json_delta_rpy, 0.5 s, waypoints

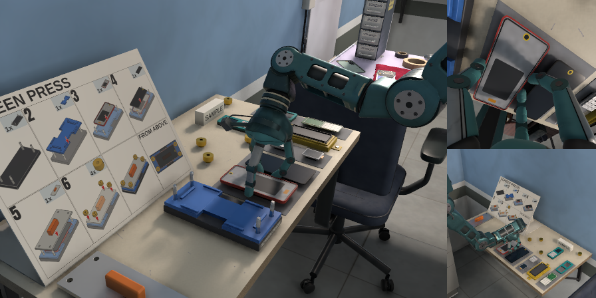R 502 -73 864, 0 0 -100, -21 -98 0, 61, tips 0 -75 154, 18 10 153, -18 10 152. Base. Camera 332 745 1392, 27 -83 -49, -94 -33 3

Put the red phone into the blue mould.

{"arm": {"position": {"x": 13.1, "y": 38.5, "z": 63.7}, "grip": 0.31, "thumb": {"thumb_x": 0.0, "thumb_y": 17.4, "thumb_z": 3.1}, "index": {"index_x": -6.6, "index_y": -3.8, "index_z": -2.8}, "middle": {"middle_x": 6.6, "middle_y": -3.8, "middle_z": -2.9}}, "base": {"forward": 0.1, "left": 0.0, "turn_left": 0.0}}
